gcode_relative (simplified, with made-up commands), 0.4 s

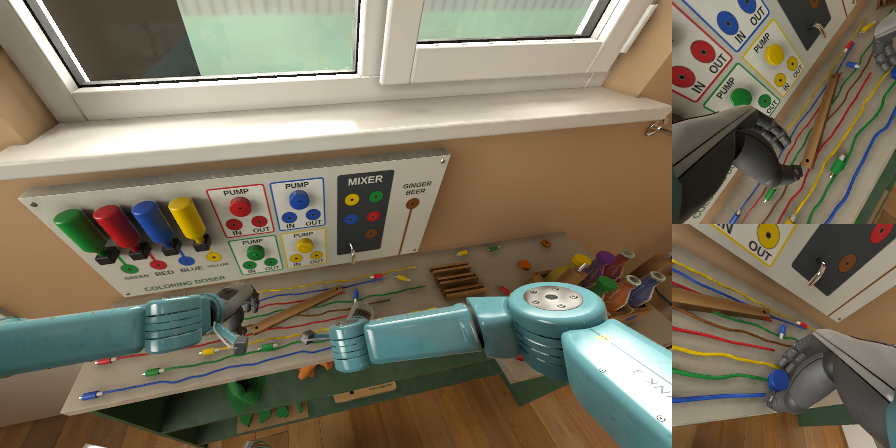R 402 -1 15, 0 0 -100, 97 -25 0, 42, tips 15 18 124, 21 76 125, 4 75 125. L 360 242 101, -1 0 -100, -100 0 1, 35, tips 15 -22 124, 21 -72 126, 4 -72 126. Base. Camera 127 12 640, 72 10 -69, 14 -99 0

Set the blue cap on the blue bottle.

T1 G91 G1 X0.0 Y0.0 Z0.0 A0.0 B0.0 C0.0 S28.3
T1 M100 (thumb) 0.1 3.0 0.0
T1 M100 (index) 0.1 -4.7 0.0
T1 M100 (middle) 0.0 -5.7 0.0
T2 G91 G1 X0.0 Y0.0 Z0.0 A0.0 B0.0 C0.0 S35.1
